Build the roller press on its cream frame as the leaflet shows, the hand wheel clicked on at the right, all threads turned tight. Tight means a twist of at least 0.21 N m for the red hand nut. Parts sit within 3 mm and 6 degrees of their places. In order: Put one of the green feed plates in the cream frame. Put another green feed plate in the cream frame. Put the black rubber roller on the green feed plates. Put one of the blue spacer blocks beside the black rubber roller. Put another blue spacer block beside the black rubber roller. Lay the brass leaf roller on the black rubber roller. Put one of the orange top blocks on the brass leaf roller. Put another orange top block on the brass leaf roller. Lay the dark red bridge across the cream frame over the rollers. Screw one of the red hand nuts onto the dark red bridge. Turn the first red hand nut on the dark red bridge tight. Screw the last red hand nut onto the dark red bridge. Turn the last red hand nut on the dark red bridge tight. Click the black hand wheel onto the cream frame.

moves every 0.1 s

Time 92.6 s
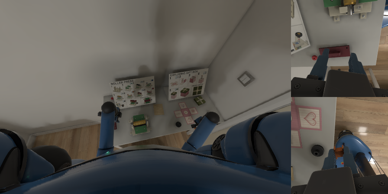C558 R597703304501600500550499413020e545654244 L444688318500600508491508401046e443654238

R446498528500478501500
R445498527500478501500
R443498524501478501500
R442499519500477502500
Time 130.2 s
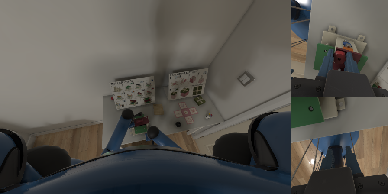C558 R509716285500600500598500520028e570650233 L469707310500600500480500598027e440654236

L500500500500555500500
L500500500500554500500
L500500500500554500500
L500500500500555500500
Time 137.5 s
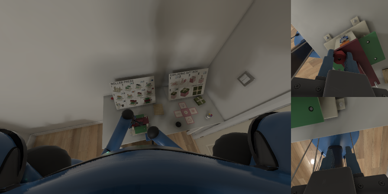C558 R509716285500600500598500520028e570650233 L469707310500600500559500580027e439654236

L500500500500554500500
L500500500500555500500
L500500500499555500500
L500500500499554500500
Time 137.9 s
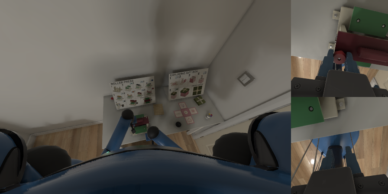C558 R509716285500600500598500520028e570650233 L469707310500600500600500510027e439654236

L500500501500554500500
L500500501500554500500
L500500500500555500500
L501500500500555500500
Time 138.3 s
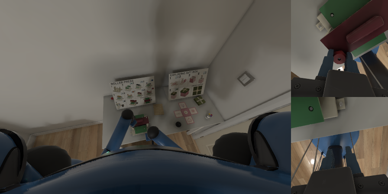C558 R509716285500600500598500520028e570650233 L469707310500600500574500433027e439654236

L501500500500555500500
L501500500500554500500
L501500500500554500500
L501500500500554500500
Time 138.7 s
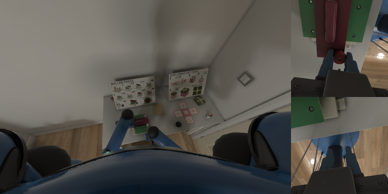C558 R509716285500600500598500520028e570650233 L469707310500600500501500400027e440654236

L501500500500555500500
L501500500500555500500
L501500500500554500500
L501500500500554500500
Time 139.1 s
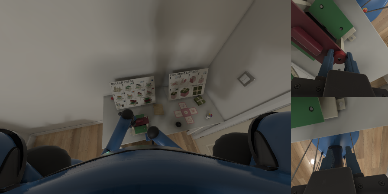C558 R509716285500600500598500520028e570650233 L469707310500600500426500433027e440654236

L501500500500555501500
L501500499500555500500
L500500499500550500510
L500500499500531500500
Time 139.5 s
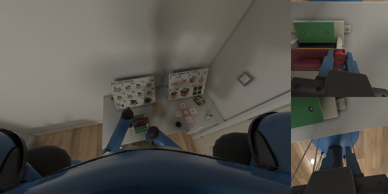C558 R509716285500600500598500520028e570650233 L469707310500600500400500507027e440654236

L500500499500511500500
hold
hold
L500499500
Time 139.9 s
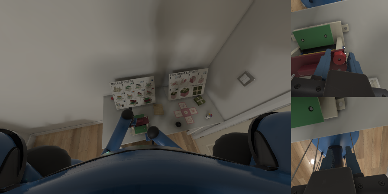C558 R509716285500600500598500520028e570650233 L469707310500600500401500517037e439654236

L500499501500496500500
L500500501500477500500
L500500500500456500500
L500500499500447500500
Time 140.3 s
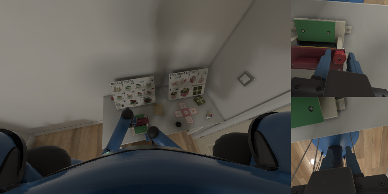C558 R509716285500600500598500520028e570650233 L469707310500600500402500482037e439654236

L500500500500446500500
L500500500500446500500
L500499500500445500500
L500499500500445500500
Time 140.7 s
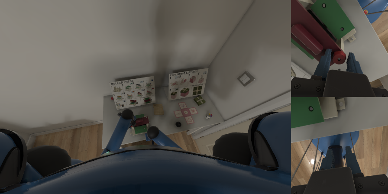C558 R509716285500600500598500520028e570650233 L469707310500600500447500415037e439654236

L500500500500446500500
L500500500500446500500
L500500500500446500500
L500500500500446500500
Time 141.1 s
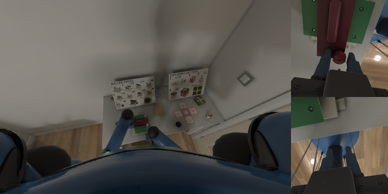C558 R509716285500600500598500520028e570650233 L469707310500600500527500404037e439654236

L500500500500445500500
L500500500500445500500
L500500500500446500500
L500499500500446500500
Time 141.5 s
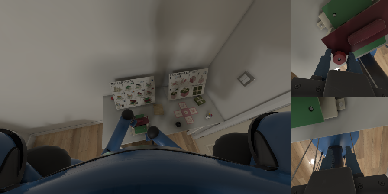C558 R509716285500600500598500520028e570650233 L469707310500600500590500456037e439654236

L500499500500446500500
L500500500500446500500
L500500500500445500500
L500500500500445500500
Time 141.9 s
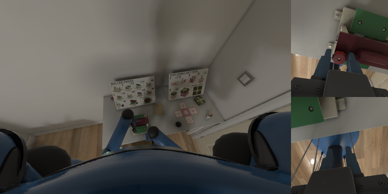C558 R509716285500600500598500520028e570650233 L469707310499600500593501537037e440654236

L500500500500446500500
L500500499500446500500
L500500499501446500500
L500500500501446500500
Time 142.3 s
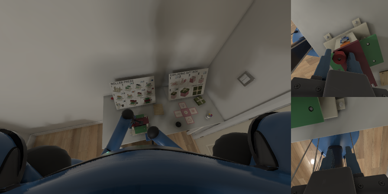C558 R509716285500600500598500520028e570650233 L469707310499600500535500594037e439654236

L500499500500445500500
L500499500500445500500
L500500500501446500500
L500500500501446500500
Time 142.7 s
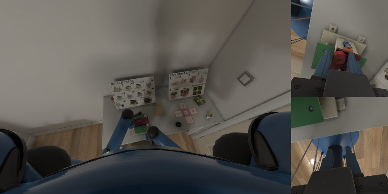C558 R509716285500600500598500520028e570650233 L469707310500600500454500589037e439654236

L500500500500449500500
L500500500500469500500
L500500500500490500500
hold
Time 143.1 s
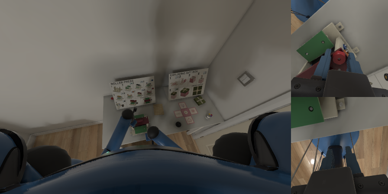C558 R509716285500600500598500520028e570650233 L469707310500600500418500557037e439654236

L500500500500500500463
hold
hold
hold
hold
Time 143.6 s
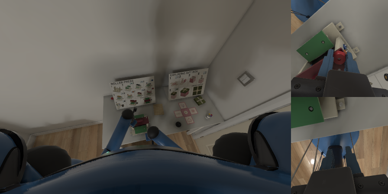C558 R509716285500600500598500520028e570650233 L469707310500600500418500557027e439654236

L500499500
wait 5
L500498500
hold
hold
L500498500500523500500
L500498500500546500500
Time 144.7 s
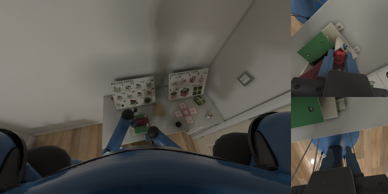C558 R509716285500600500598500520028e570650233 L469707310499600500427500568027e439654236

L500498500500554500500
L500498500499554500500
L500498500499555500500
L500498500499555500500
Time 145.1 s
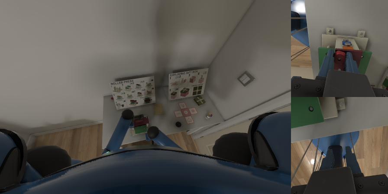C558 R509716285500600500598500520028e570650233 L469707310500600500501500600027e439654236

L500498500499554500500
L500498500499554500500
L500498500499555500500
L500498500499554500500
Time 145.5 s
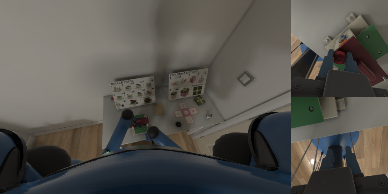C558 R509716285500600500598500520028e570650233 L469707310500600500575500567027e439654236

L500498500500554500500
L500498500500555500500
L500498500500555501500
L500498500500554500500
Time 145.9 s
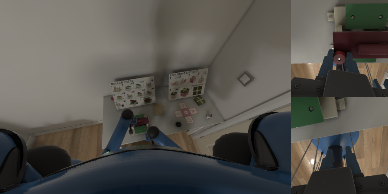C558 R509716285500600500598500520028e570650233 L469707310500600500599500489027e439654236

L500498500500555500500
L500498500500555501500
L500498500500554500500
L500498500500554500500
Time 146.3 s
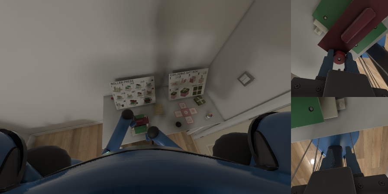C558 R509716285500600500598500520028e570650233 L469708310500600500559500419027e440654236

L500498500500555500500
L500498500500555500500
L500498500500554500500
L500498500500554500500
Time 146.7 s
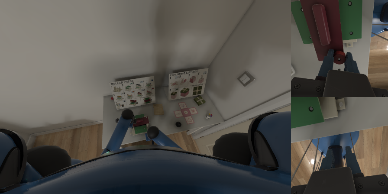C558 R509716285500600500598500520028e570650233 L469708310500600500480500402027e440654236

L500498500500555500500
L500498500500555500500
L500498500500554500500
L500498500500554500500
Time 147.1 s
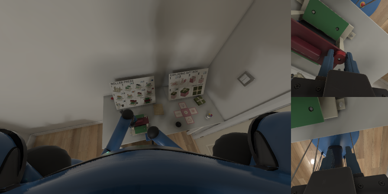C558 R509716285500600500598500520028e570650233 L469708310500600500414500449027e439654236

L500498500500555500500
L500498500500551500510
L500498500500531500500
L500498500500511500500
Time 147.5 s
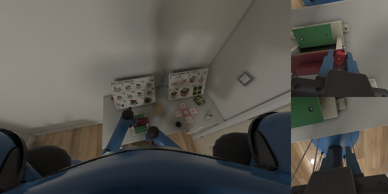C558 R509716285500600500598500520028e570650233 L469708310500600500401500515027e439654236

hold
L500500499
hold
L500500499500496500500
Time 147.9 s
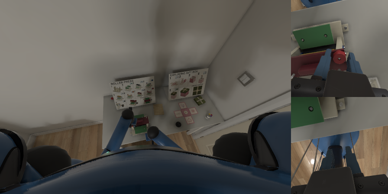C558 R509716285500600500598500520028e570650233 L469707310500600500401500516037e439654236

L500500500500479500500
L500500500500460500500
L500500500500452500500
L500500500500451500500
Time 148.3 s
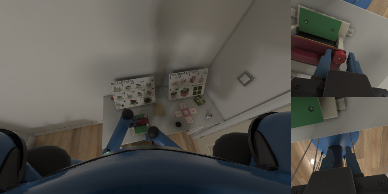C558 R509716285500600500598500520028e570650233 L469707310500600500409500458037e439654236

L500500500500451500500
L500499500500451500500
L500499500500450500500
L500500500500450500500
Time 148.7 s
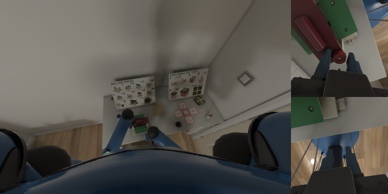C558 R509716285500600500598500520028e570650233 L469707310500600500463500407037e440654236

L500500500500451500500
L500500499500451500500
L500500499500451500500
L500500500500451500500
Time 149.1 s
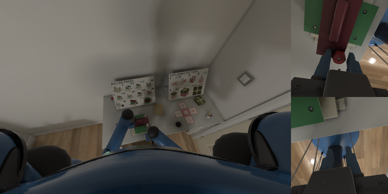C558 R509716285500600500598500520028e570650233 L469707310500600500536500407037e439654236

L500499500500451500500
L500499500500450500500
L500500500500450500500
L500500500500451500500
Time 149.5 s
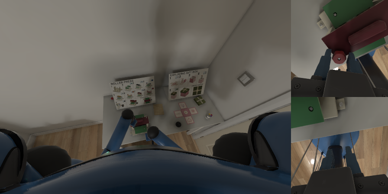C558 R509716285500600500598500520028e570650233 L469707310500600500591500458037e439654236

L500500500500451500500
L500500500500454500500
L500500500500472500500
L500499500500490500500
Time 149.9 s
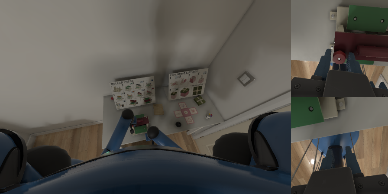C558 R509716285500600500598500520028e570650233 L469707310500600500600500510037e440654236

hold
L500500500500500500463
hold
hold
hold
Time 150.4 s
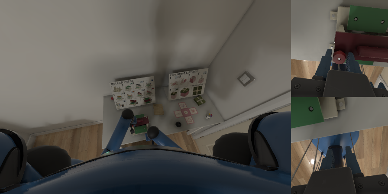C558 R509716285500600500598500520028e570650233 L469707310500600500599500511028e440654236

hold
hold
L500500500500504500500
L500500500500521500500
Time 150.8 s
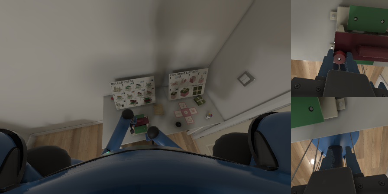C558 R509716285500600500598500520028e570650233 L469707310500600500600500508027e440654236

L500500500500539500500
L500500500500547500500
L500500500500548500500
L500500500500549500500
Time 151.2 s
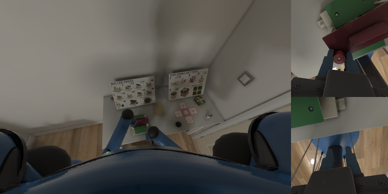C558 R509716285500600500598500520028e570650233 L469707310500600500584500445027e439654236

L500500500500549500500
L500500500500549500500
L500500500500545500500
L500500500500527500500
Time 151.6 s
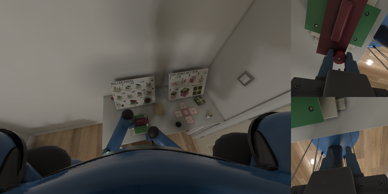C558 R509716285500600500598500520028e570650233 L469707310500600500526500403027e439654236

L500500500500509500500
hold
hold
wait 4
L500501500500517500500
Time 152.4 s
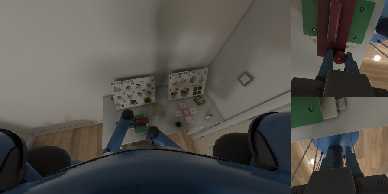C558 R509716285500600500598500520028e570650233 L469707310500600500518500402027e439654236

L500501500500533500500
L500501500500538500500
L500501500500537500500
L500501500500528500500
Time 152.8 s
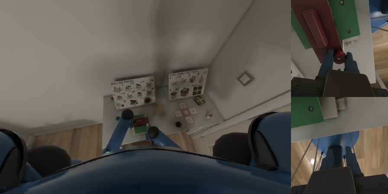C558 R509716285500600500598500520028e570650233 L469707310500600500467500406027e439654236

L500501500500519500500
L500501500500515500500
L500501500500514500500
L500501500500514500500
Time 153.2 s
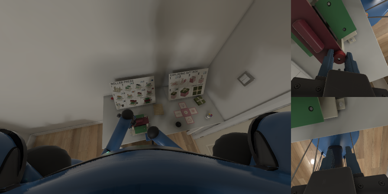C558 R509716285500600500598500520028e570650233 L469707310500600500446500416028e439654236

L500500500500500500500
hold
hold
hold
hold
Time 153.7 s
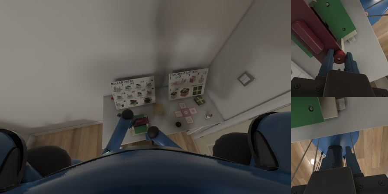C558 R509716285500600500598500520028e570650233 L469707310500600500445500417027e439654236

L500500500500502500500
L500500500500520500500
L500500500500540500500
L500500500500548500500
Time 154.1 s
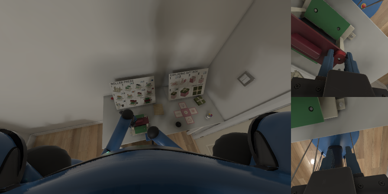C558 R509716285500600500598500520028e570650233 L469707310500600500418500443027e439654236

L500500500500547500500
L500500500500530500500
L500500500500512500500
hold
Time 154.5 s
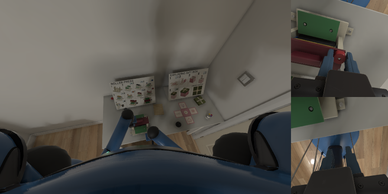C558 R509716285500600500598500520028e570650233 L469707310500600500403500474027e439654236

hold
L500500500500501500510
R500498500 L500498500
R500491500 L499491501500499500500
R500481500501500501500 L497483503500495500500
